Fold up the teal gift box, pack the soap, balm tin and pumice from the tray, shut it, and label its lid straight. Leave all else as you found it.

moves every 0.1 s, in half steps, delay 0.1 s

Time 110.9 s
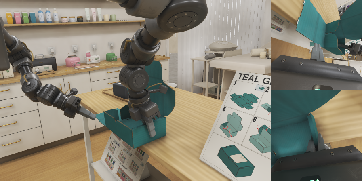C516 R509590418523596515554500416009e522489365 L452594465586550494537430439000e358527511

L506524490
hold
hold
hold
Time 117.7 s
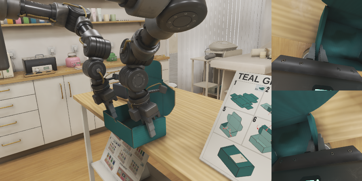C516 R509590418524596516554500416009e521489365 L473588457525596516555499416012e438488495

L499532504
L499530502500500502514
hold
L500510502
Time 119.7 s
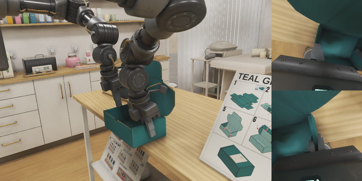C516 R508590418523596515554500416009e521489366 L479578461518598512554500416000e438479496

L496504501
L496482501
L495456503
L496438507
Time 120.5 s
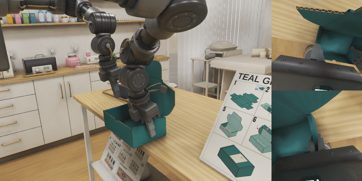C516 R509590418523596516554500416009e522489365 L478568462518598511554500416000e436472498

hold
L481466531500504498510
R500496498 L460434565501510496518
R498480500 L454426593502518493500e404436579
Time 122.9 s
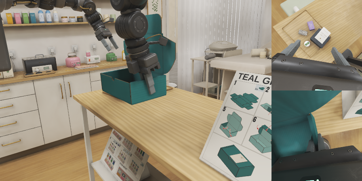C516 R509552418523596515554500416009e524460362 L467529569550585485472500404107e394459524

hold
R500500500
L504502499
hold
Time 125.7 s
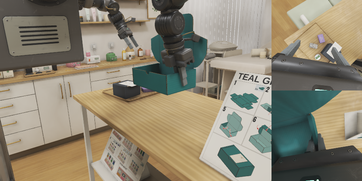C516 R540552438523596515555500416009e554460383 L498529589550585485472500404107e425459544

R500508500e500508500 L500508500e500508500
R502522501e500520500 L502522501e500522500
R502536500e500536500 L502538500e500536500
R500546500e500546500 L500546500e500544500
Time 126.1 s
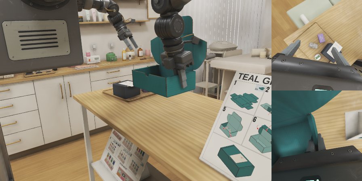C516 R540555438523596515555500416009e554462383 L497532589550585485472500404107e425461544

R498552499e500552502 L498552500e500550500
R500550498e500552500 L498552499e500550500
R500542500e500544500 L500542498e500544500
R500538502e500540500 L500538500e500538500
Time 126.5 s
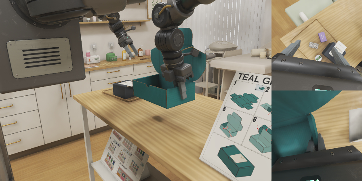C516 R540565438523596515555500416009e554472383 L497543589550585485472500404107e425471544

R500536500e500538500 L500536500e500536500
R500534500e500534498 L500534500e500534500
R500536498e500538498 L500536498e500538500
R500536498e500538500 L500536498e500538500
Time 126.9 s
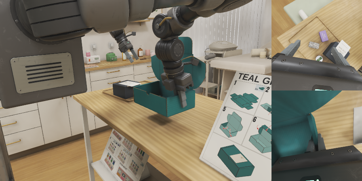C516 R540573438523596515555500416009e554480383 L497551589550585485472500404107e425479544

R500536500e500536500 L500536500e500536500
R500534500e500536500 L500534500e500536500
R500530500e500534498 L500532500e500534500
R500520500e500524498 L500520500e500526498
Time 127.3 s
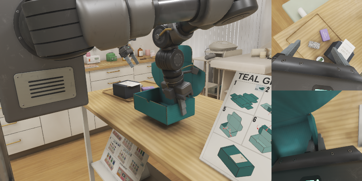C516 R540581438523596515555500416009e554488383 L497558589550585485472500404107e425487544

hold
hold
L500500498
hold
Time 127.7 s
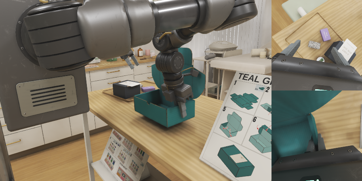C516 R540582438523596515554500416009e554490383 L497560589550585485472500404107e425490544

hold
R536506506 L504528499
R573508513 L508554498500502500500
R592510517 L512568497
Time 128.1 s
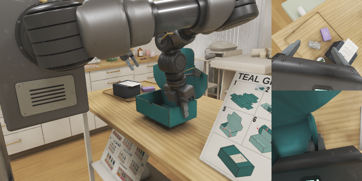C516 R542583439523596515555500416009e555491382 L497562589551585485472500404107e425491544

R591510517 L514568499500502500500
R573516513 L510568500
R552520510 L508566498
R526524506 L506558499
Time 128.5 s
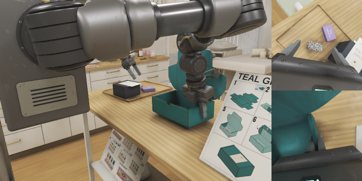C516 R561586442523596515555500416009e557494378 L500578588550585484471500404107e429501543

R509524502 L506552499500502500500
R500516500 L506544499
L504538499
L503532497
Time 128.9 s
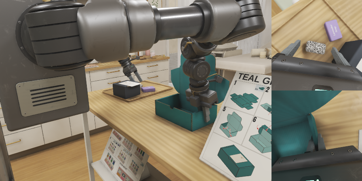C516 R563590443523596515555500416009e557498378 L501588588550585484470499405107e434510541

R500500500502500500519 L501528498501500498460
L502518500501500498460
L500508500500500500460
L502500500500500500471
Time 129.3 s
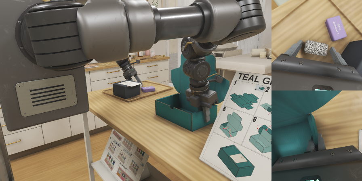C516 R563590443523596516555501416017e557498378 L502593588551585484470500405087e435515540

hold
L500498500
R498494499 L498494500
R495466497498500500500 L500472500
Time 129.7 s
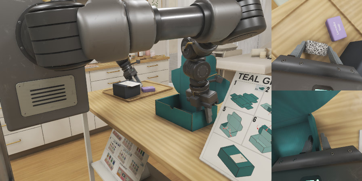C516 R563590443523596516554501416028e557498377 L502593588550585484470500405074e435515540

R490434494497498503500 L500442500
R493410496497494503500e494432493 L500412498
R499400494497486503503 L500396492
R506408490492466502500 L506406466500504500500
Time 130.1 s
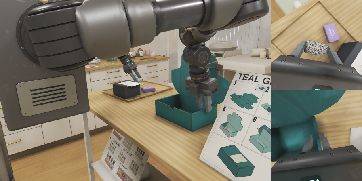C516 R562579442522596515556500417028e557489376 L502583588551585484470500405074e432506542

R513420487488444503504 L515424435499510502500
R517430484486432503500 L523454408499514502500
R517430484488430503500 L527476397500516500500
R517428484488428503500 L529486388500516500500
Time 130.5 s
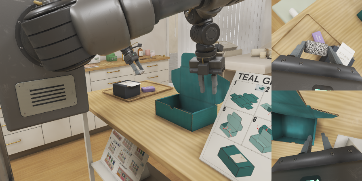C516 R565560439514598514584496446032e556477371 L506567574549585481463500407074e425493544

R515428484486430501504 L527486389498516500500
R515430484486430501500 L527488389498516500500
R521436487486430503500 L527490389498516499500
R538454497488430503500e469458534 L529488390500516498500
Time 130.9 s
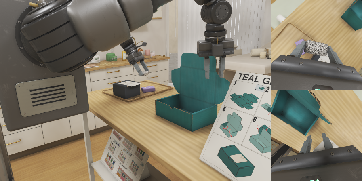C516 R568545436506599510600495495036e552466369 L511564551546585475453500412074e421489545

R558474509488430503503 L529486390500518500500
R572488518486430501500 L527488391498518500500
R573496522488434501500 L529488390498516500500
R547498517492456500500 L527490391500516500500
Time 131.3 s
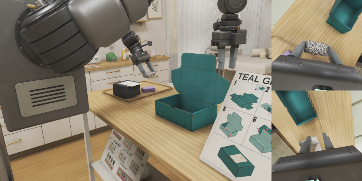C516 R580539438500600502590499543039e545461381 L517561528543585470443500418074e424488544

R518498506 L529488388500516500500
R503498497500496498500 L531490388500516500500
L535494389500516500500
L542504393500518500500
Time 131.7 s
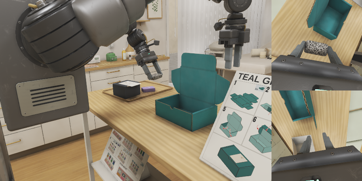C516 R584539439500600500584500555039e541463391 L523560505539585466434500425074e434487540

L548512398498518500500
L553520405498516500500
L556524408500516498500
L560530407500516498500
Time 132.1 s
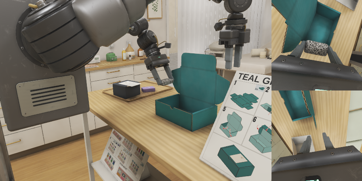C516 R584539440500600500584500555039e541463391 L533563485534585460425499434074e449488532

L563530409500516500500
R500500498 L563532411500516500500
L559530418500514498500
L537520448500508498500
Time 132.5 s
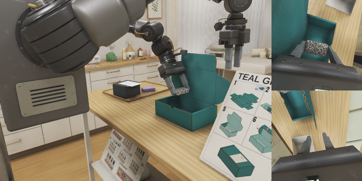C516 R584539439500600500584500555039e541463391 L546569466529585456418499443074e466493518

L514506480
hold
L497498503
hold
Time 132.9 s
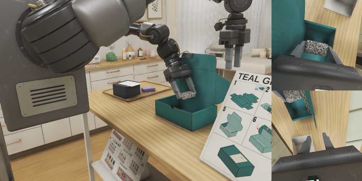C516 R584539439500600500584500555039e541463391 L549571461529585456417500445074e471495512

hold
hold
R501500498
hold
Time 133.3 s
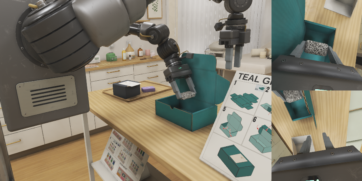C516 R584539439500600500584500555039e541463391 L550571461529585456417500445074e471495512

hold
hold
hold
L511524479
L523548459
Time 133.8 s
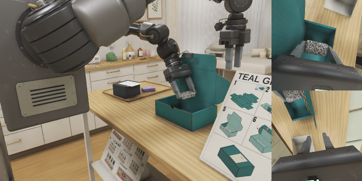C516 R584539439500600500584500555039e541463391 L549571461529585456417500445074e471495513

L529560448
L531558449
L523556459
L516554473
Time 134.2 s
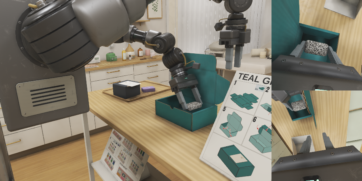C516 R585539439500600500584500555039e541463391 L555582452529585455416499445074e478503503

L509548486
L504544491500500500510
L501526496500500500509
L501508498
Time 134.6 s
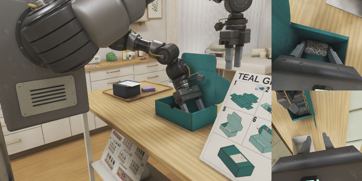C516 R584539439500600500584500555039e541463391 L557592448529585456417499445074e481510498

hold
L499494502
L494466508
L490434517
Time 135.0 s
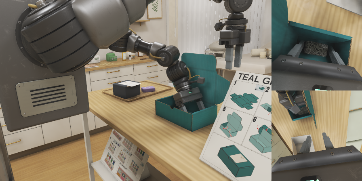C516 R584539439500600500584500555039e541463391 L557593448529585455416499445083e481511497

L474412539
L457408560e456424566
L438422577500498500500e439432580
L425446582502494501500e428452585
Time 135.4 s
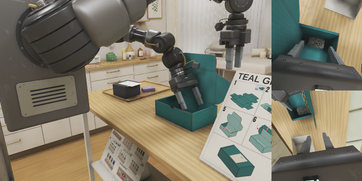C516 R585539439500600500584500555039e541463391 L554580453529585456417500445083e475499507

L412470587503490503500
L405488584503488503500
L401500585501488506500
L404498589501488506500
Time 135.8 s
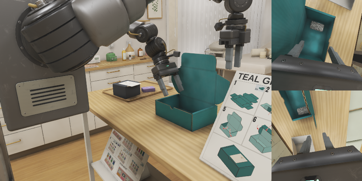C516 R584539439500600500584500555039e541463391 L535570473531586459420500439083e459492525

L410498596503486505500
L417500600503486503500
L427500606503486503500
L434500612503486505500e417488532
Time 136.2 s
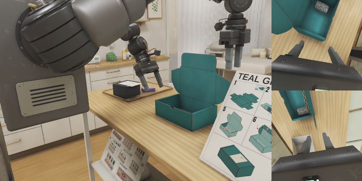C516 R584539439500600500584500555039e541463391 L517569492532587464427499432083e438491539

L442500617503488505500e426488524
L446502620503488505500e429492521
L448502617503486503500e434500518
L448500617505486503500e445494511
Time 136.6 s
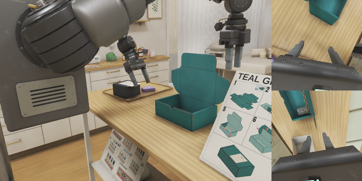C516 R584539439500600500584500555039e541463391 L504569516533589469433498425083e421489545

L446500620505486503500
L446500620503486503500
L446500620503486505500
L448500619503488505500
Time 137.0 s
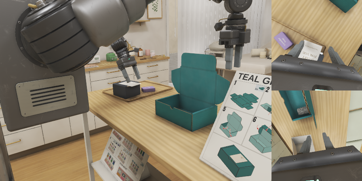C516 R584539439500600500584500555039e541463391 L493570541534590474441499419083e410489547

L448502619505488505500
L446502620505486503500
L448500617505486503500
L451500613503486503500
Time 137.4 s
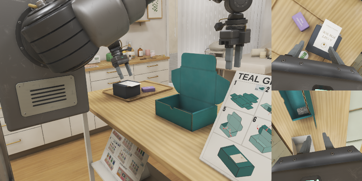C516 R584539439500600500584500555039e541463391 L482570566534592479449499414083e407489547

L469500569503492503500
L490500527
hold
hold
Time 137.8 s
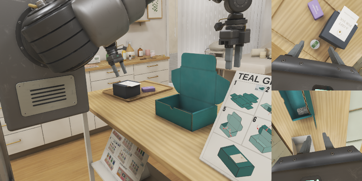C516 R584539439500600500584500555039e541463391 L475570581533593482455499411083e410489547

L500500498
hold
hold
L500500500
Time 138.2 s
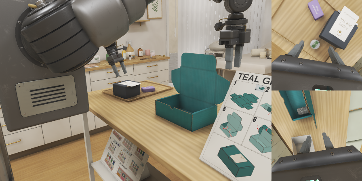C516 R584539439500600500584500555039e541463391 L475570581533593483454500411083e410489547

hold
L498500499
hold
hold
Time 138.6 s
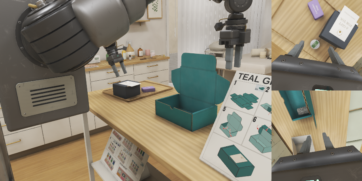C516 R584539439500600500584500555039e541463391 L475570581533593483454500411083e410489547

hold
L502542500
L502584501
L502596501
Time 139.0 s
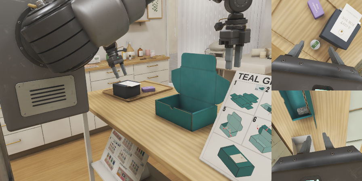C516 R584539439500600500584500555039e541463391 L475575581533593483454500411083e410491547

L502578501
L502562500
L501546498
L501524498
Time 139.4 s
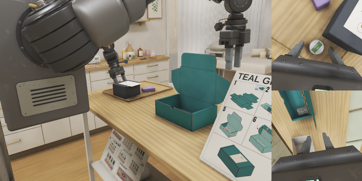C516 R584539439500600500584500555039e541463391 L476591581533593483454499411083e413501548

L501508498
hold
L500500500500500500460
hold
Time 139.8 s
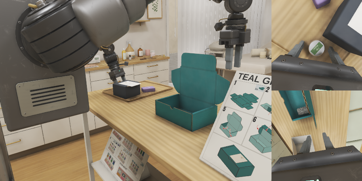C516 R584539439500600500584500555039e541463391 L476593581533593483454500411083e414503547

hold
hold
hold
hold
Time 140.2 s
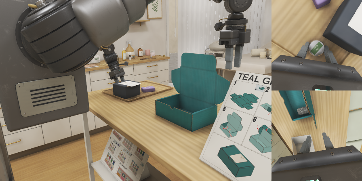C516 R584539439500600500584500555039e541463391 L476593581533593483454500411051e414503547

L500494500
L498472500
L496442501500500500490
L494412501
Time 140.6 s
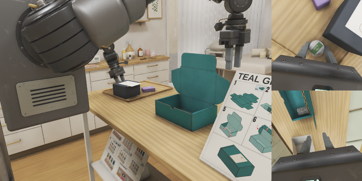C516 R584539439500600500584500555039e541463391 L476590581533593483454500411050e413502548

L495398495
L507404470500504500500
L522426439500508500500
L535454415500510500500
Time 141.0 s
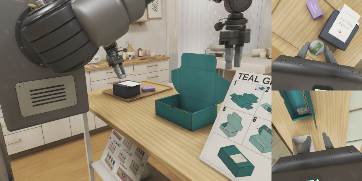C516 R584539439500600500584500555039e541463391 L476573579533593483454500411050e409491547

L543476403498512500500
L547486396498512500500
L549488396498512500500
L547488396500512500500
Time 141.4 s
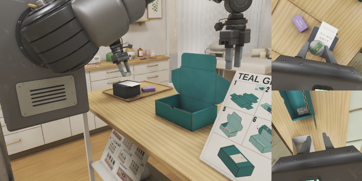C516 R584539439500600500584500555039e541463391 L484566560532593480447500415050e407487547

L547490394500514500500
L545490397500512500500
L547488394498512499500
L545488397498512499500
